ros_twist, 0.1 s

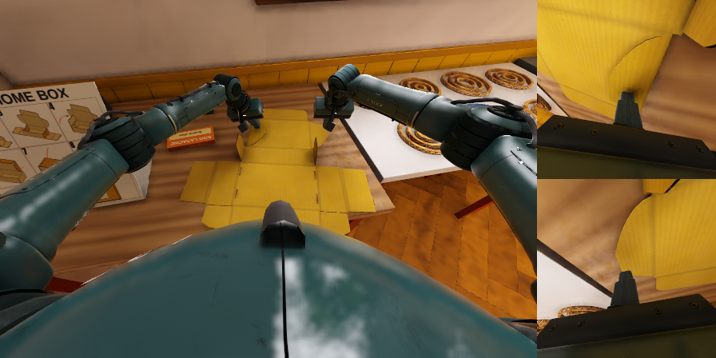R 670 -172 42, 38 -6 -92, 4 100 -5, 0. L 677 76 22, 36 -31 -88, 13 95 -29, 0. Base. Head 3 55. Camera 100 4 490, 58 3 -81, 5 -100 0

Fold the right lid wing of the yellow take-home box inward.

right_twist: {linear: {x: 0.003, y: -0.087, z: -0.072}, angular: {x: -0.03, y: -0.02, z: -0.04}}
right_gripper: {position: 0.000}
left_twist: {linear: {x: 0.000, y: 0.000, z: 0.000}, angular: {x: 0.00, y: 0.00, z: 0.00}}
left_gripper: {position: 0.000}
cmd_vel: {linear: {x: 0.000, y: 0.000}, angular: {z: 0.00}}
head: {pan: 0.00, tilt: 0.00}
